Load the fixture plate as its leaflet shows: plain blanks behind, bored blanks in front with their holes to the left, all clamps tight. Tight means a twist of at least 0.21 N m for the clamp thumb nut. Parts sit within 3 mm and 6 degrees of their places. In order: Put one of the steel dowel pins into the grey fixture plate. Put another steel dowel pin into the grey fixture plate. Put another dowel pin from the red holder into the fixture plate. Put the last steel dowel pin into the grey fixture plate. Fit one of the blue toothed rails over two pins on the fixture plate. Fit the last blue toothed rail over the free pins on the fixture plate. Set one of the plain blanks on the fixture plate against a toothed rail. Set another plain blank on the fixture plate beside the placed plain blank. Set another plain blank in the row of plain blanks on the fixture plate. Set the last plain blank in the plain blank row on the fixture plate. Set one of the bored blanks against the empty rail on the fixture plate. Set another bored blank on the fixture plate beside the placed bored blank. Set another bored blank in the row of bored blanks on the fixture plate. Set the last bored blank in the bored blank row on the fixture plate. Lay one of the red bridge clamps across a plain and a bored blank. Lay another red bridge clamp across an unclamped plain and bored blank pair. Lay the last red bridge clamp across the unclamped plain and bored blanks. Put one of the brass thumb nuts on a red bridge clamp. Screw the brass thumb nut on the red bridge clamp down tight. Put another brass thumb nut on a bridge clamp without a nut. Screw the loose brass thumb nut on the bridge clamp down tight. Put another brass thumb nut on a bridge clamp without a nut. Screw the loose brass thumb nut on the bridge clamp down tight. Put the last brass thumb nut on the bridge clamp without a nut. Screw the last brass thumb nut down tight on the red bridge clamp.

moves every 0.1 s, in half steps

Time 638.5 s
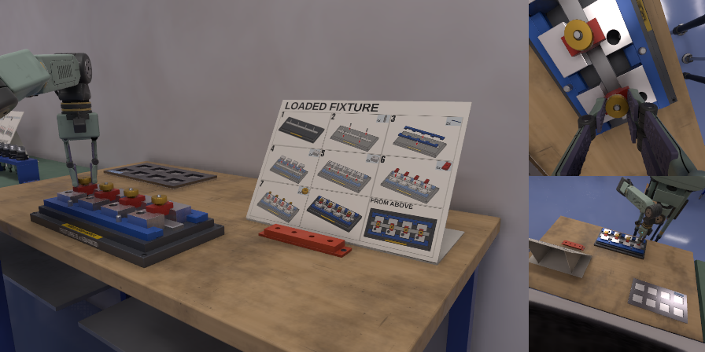C513 R395554489500600500410500457028e397504400

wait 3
R500496500
hold
hold
R500496500500454500514
R500496500500410500510
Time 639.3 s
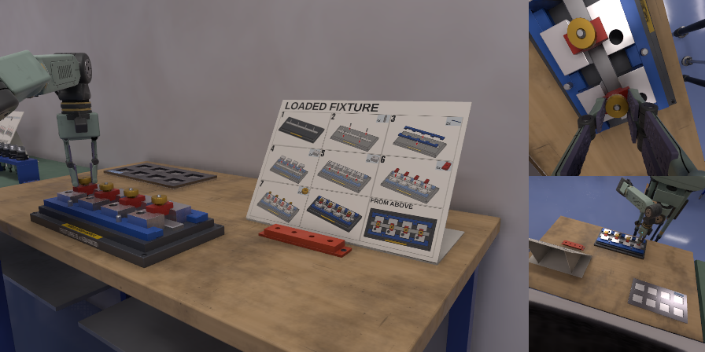C513 R395554489500600500416500446030e398506400

R500498500500392500500e528544511
R500502500500390500500e513520507
R500502500500388498500e503506503
R500500500500390500500e498494501
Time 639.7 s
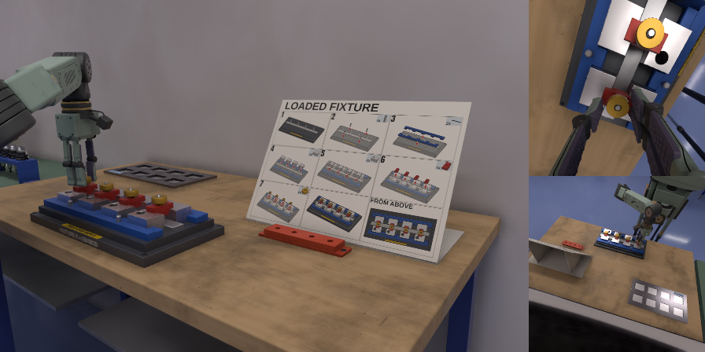C513 R395553489500600500481500402038e401512401

R500500500500390500500e501502502
R500500500500392500500e503506503
R500500500500388500500e500500500
R500500500500388500500e496492499
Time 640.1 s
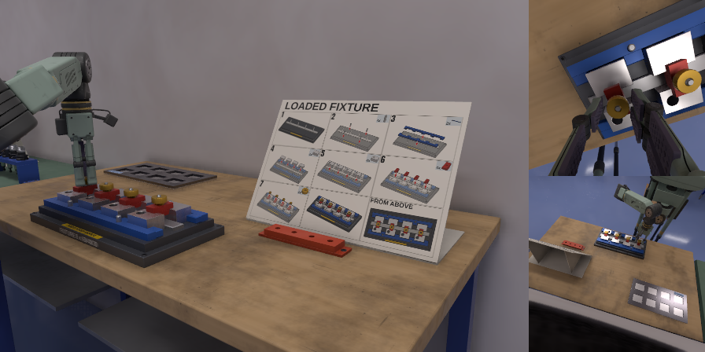C513 R395553489500600500558500418038e402512401

R500500500500388500500e498496500
R500500500500388500500e502502500
R500500500500390500500e502504500
R500500500500390500500e502504500
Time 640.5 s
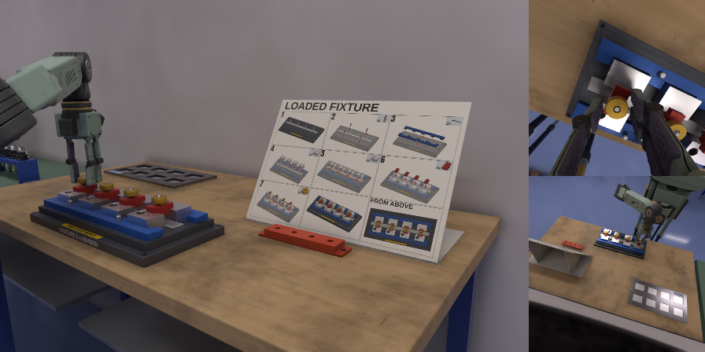C513 R395553489500600500599500486038e402512401

R500500500500388500500e502502500
R500500500500388500500e498494500
R498500500500390500500e495492497
R498500500500390500500e502506500
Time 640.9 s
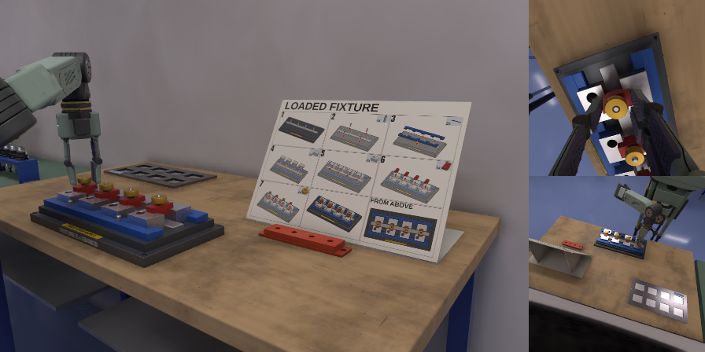C513 R395553489500600500578500563038e401512401

R500500500500390500500e504506501
R502500500500388500500e500498500
R500500500500390500500e498498500
R500500500500390500500e500502500
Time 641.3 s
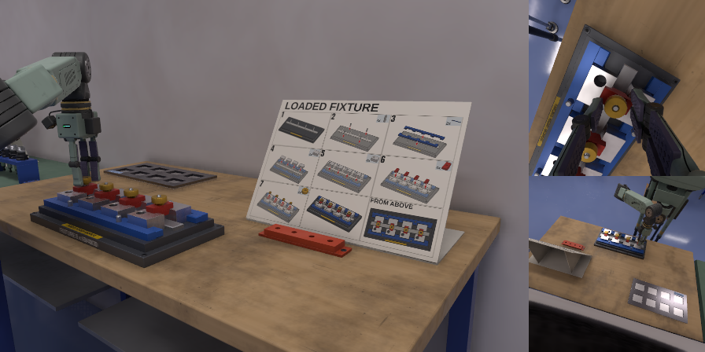C513 R395553489500600500508500600038e402513401

R500500500500388500500e498496500
R500500500500388500500e496492499
R500500500500390500500e501504502
R500500500500388500462e501504502
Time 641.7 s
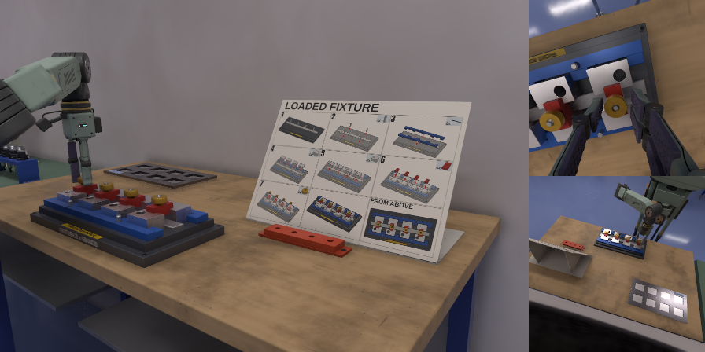C513 R395553489500600500433500574038e402513401

R500500500500388500500e511520507
R500500500500398500500
R500500500500432500500
R500500502500474500500
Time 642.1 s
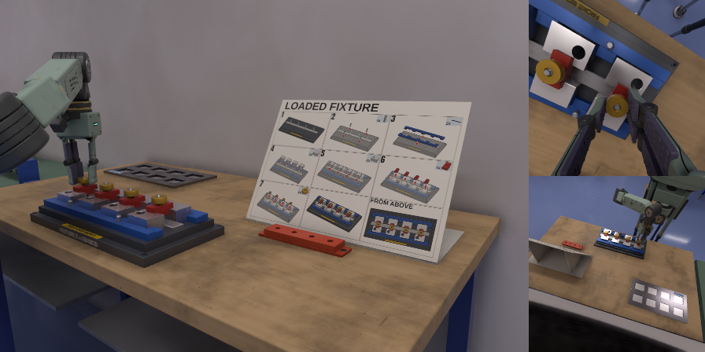C513 R395553489500600500401500514028e405519403

hold
hold
hold
hold
R498500501500546500500e484468488
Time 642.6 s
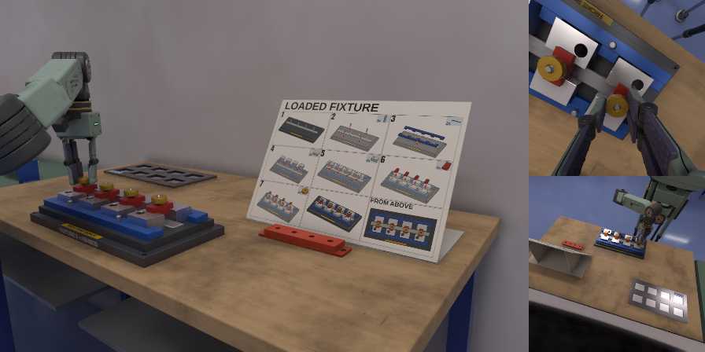C513 R395553489500600500401500515028e405519403

R498500501500592500500
R498500501500612500500e463432483
R498500501500612500500
R498500501500612500500e469450491
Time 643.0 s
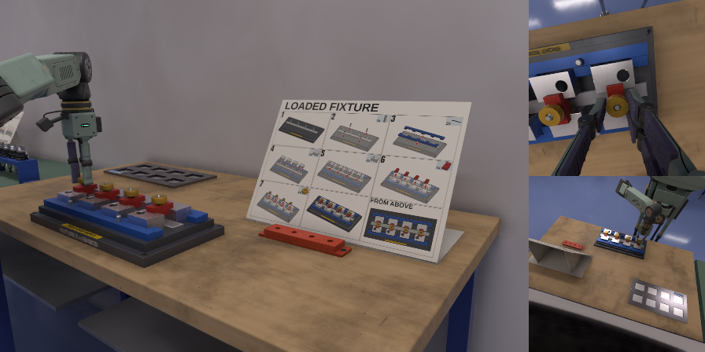C513 R395553489500600500441500581028e398507400

R498500501500612500500e484474496
R497500503500614500500e494490499
R497500503500614500500e501500502
R499500504500612500500e503502503
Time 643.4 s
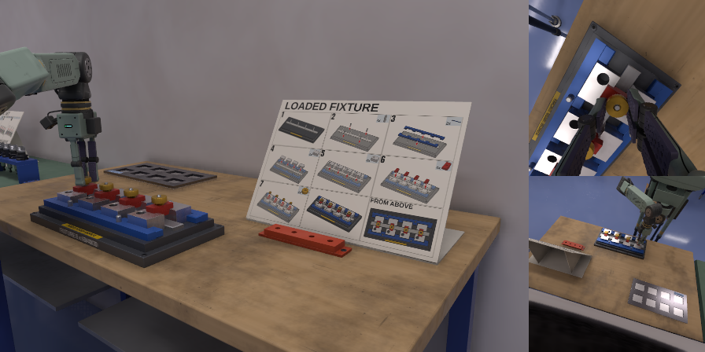C513 R395553489500600500519500598028e396503399

R499500504500612500500e502500500
R499500504500614498500e500496502
R499500504500614498500e503502503
R499500504502616500500e504506501
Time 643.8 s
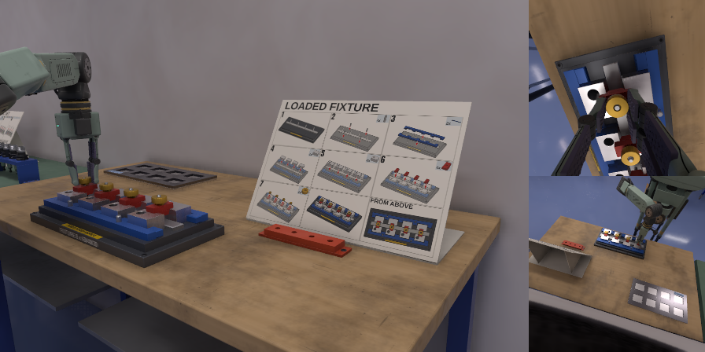C513 R395553489500600499579500562028e396503400

R499500504502614500500e500500500
R499500504502612500500e498498500
R499500504502612499500e502504500
R501500504500612498500e504504501
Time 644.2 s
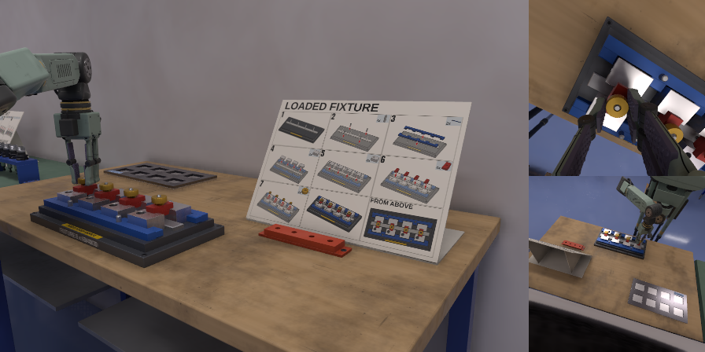C513 R395554489500600500597500475028e396504399

R501498504500614500500e496490501
R501498502502614500500e494494499
R501498502502612499500e500502500
R500498502500612498500e500498500
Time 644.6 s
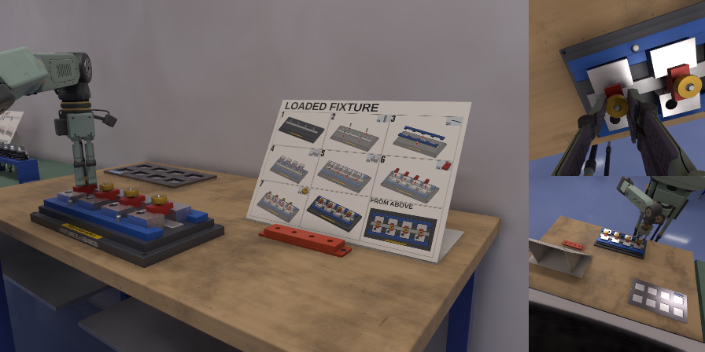C513 R395554489500600500549500413028e396503399

R500498502500612500500e498494500
R500498502500616500500e500500500
R500498502500612500500e502504500
R500498502500612500500e500500500
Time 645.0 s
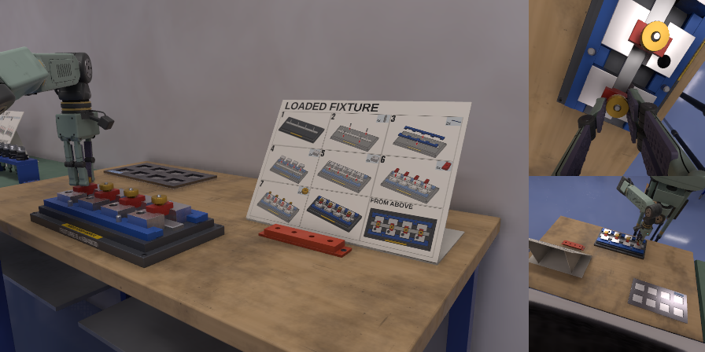C513 R395554489500600500469500405028e396503399

R500498502500612500500e498496500
R500498502500614500500e502500500
R500498502500604500500e502500500
R500498502500566500500e501500502
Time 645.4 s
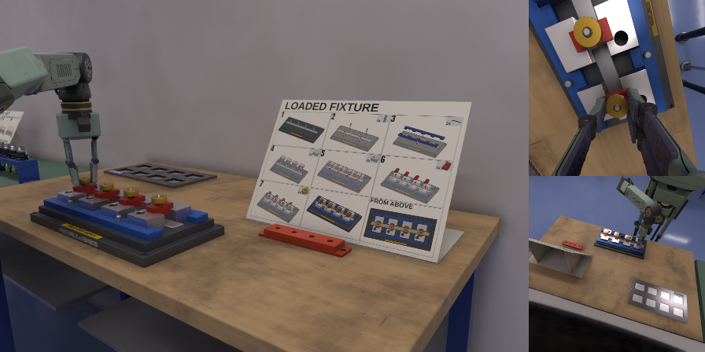C513 R395554489500600500412500453028e396503399

R500498502500524500500
hold
hold
R500498502500456500515
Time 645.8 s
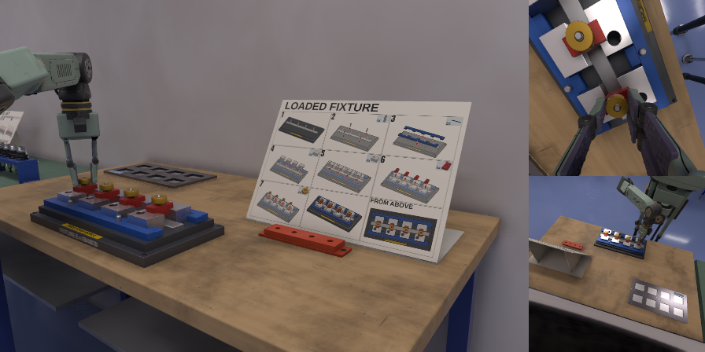C513 R395554489500600500410500457028e396503399

R500498502500410500510
R500498500500392500500
R500500500500390500500e521534509
R500502500500390500500e502504500
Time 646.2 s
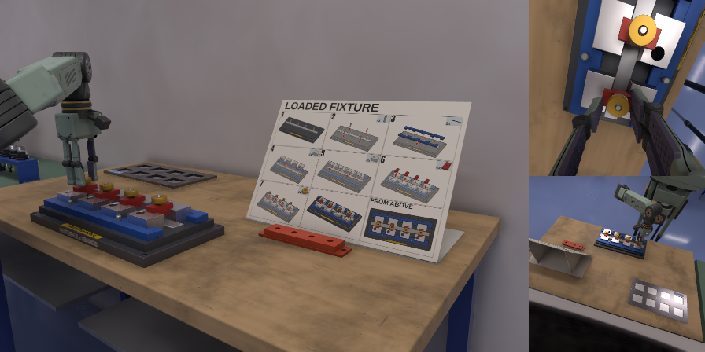C513 R395553489500600500470500405038e402513401

R498500500500390500500e496492499
R498500500500388500500e503506503
R500500500500390500500e503504503
R500500500500388500500e500500500
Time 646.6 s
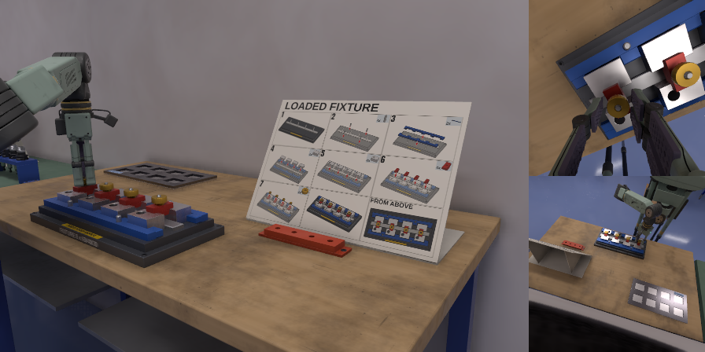C513 R395553489500600500550500413038e402513401

R500500500500390500500e499498498
R500500500500390500500e500500500
R500500500500390500500e496494499
R500500500500388500500e495492497
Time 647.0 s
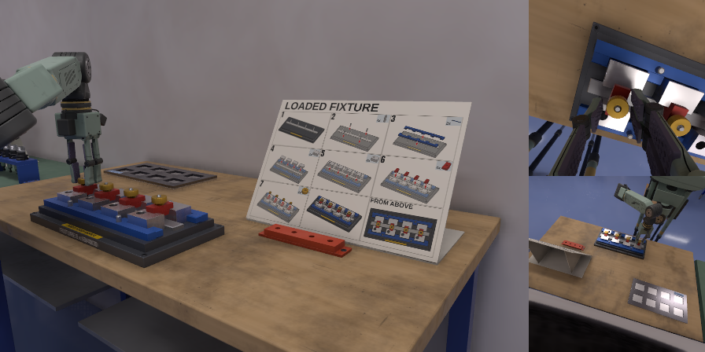C513 R395553489500600500597500477038e401512401

R500500500500390500500e502504500
R500500500500390500500e504506501
R500500500500390500500e500500500
R500500500500390500500e500498502
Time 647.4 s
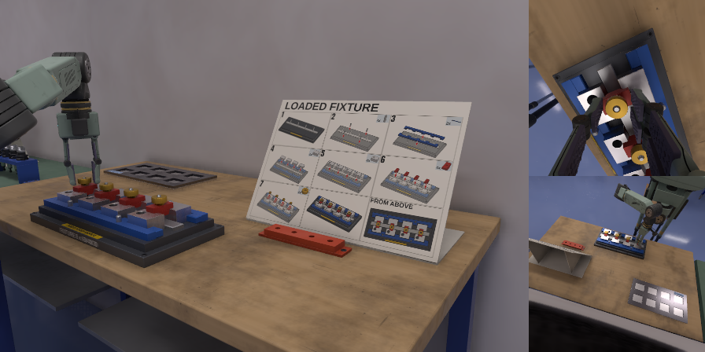C513 R395553489500600500589500546038e402512401

R500500500500390500500e500500500
R500500500500390500500e497494497
R500500500500388500500e502504500
R500500500500388500500e504508501
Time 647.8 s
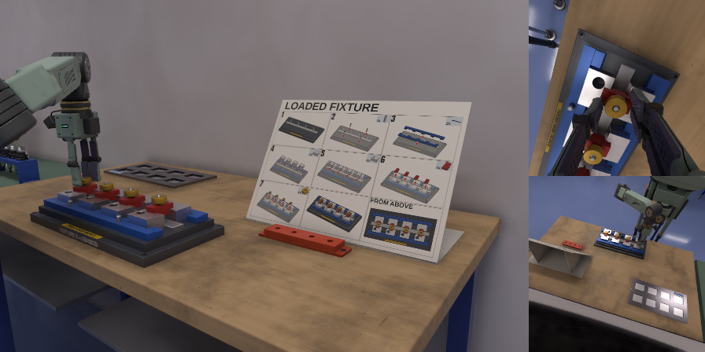C513 R395553489500600500517500599038e402512401

R500500500500390500500e500500500
R500500500500390500500e496492499
R500500500500390500500e498496500
R500500500500388500500e500502500
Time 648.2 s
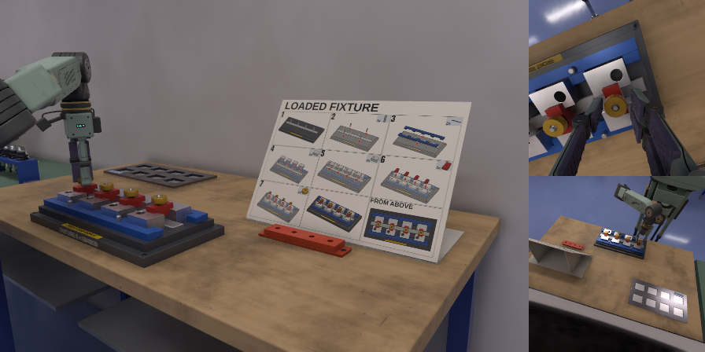C513 R395553489500600500440500580038e402512401

R500500500500388500462e505510503
R500500500500390500500e516530510
R500500500500396500500
R502500500500432500500
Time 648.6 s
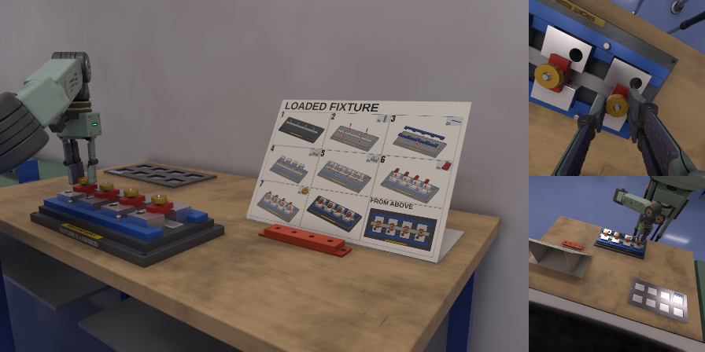C513 R395553489500600500401500516028e405518403

hold
hold
hold
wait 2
R500500502500546500500
